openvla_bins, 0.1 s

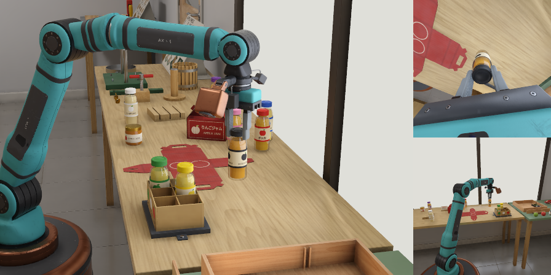R 81 -11 1596, 0 95 31, 84 17 -52, 38. Base. Camera 656, 0 -95 -31

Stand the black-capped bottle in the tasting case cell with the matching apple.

125 115 117 128 128 128 66 128 128 128
